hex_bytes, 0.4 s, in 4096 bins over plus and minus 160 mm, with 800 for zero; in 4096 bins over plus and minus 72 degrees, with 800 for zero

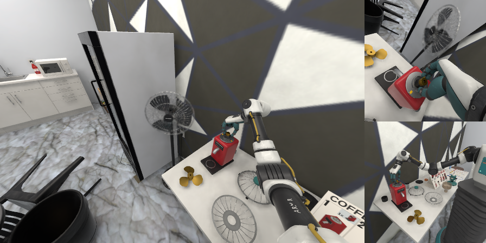R 282 475 571, 0 100 0, -77 0 64, 30, tips 15 24 125, 24 69 125, 6 69 126, -10 40 66, -21 39 59. Base. Camera 726, 0 57 82, 100 0 0

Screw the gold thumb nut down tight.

7F68137FC7F58015F5B1F800800800800800800800800800800800800800800800800800800
